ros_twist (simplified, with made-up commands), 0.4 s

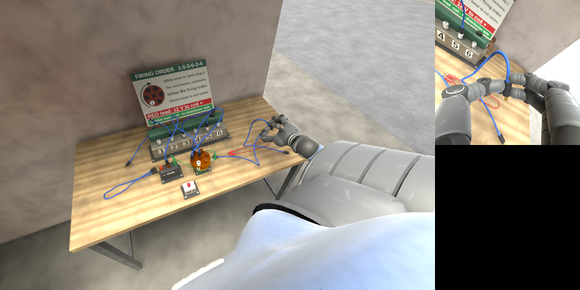R 489 -669 240, 87 -29 -40, -6 -86 51, 6, tips 0 -16 158, 15 11 160, -15 15 160. Base. Head -38 50. Camera 111 -56 900, 51 -40 -77, -62 -78 0

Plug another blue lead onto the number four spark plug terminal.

twist: {linear: {x: -0.010, y: 0.085, z: 0.153}, angular: {x: 0.89, y: -0.24, z: 0.42}}
gripper: {position: 0.000}
thumb: {thumb_x: 0.000, thumb_y: 0.000, thumb_z: 0.000}
index: {index_x: 0.000, index_y: 0.000, index_z: 0.000}
middle: {middle_x: 0.000, middle_y: 0.000, middle_z: 0.000}
cmd_vel: {linear: {x: 0.000, y: 0.000}, angular: {z: 0.000}}
head: {pan: 0.00, tilt: 0.00}
